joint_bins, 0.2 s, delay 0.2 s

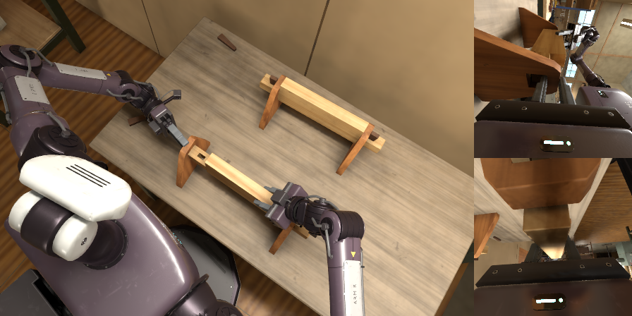R joints 39 55 -52 112 -67 9 34, 381 -72 967, -12 69 -71, -99 -17 0, 36. L joints 36 75 -85 94 -14 72 -62, 334 201 954, -6 -100 -1, 0 -1 100, 21. Torso joints 807. Base. Camera 152 -200 2017, 23 23 -94, 71 -70 0

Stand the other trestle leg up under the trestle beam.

128 128 128 129 128 128 128 0 131 127 126 127 125 129 126 0 128 128 128 128
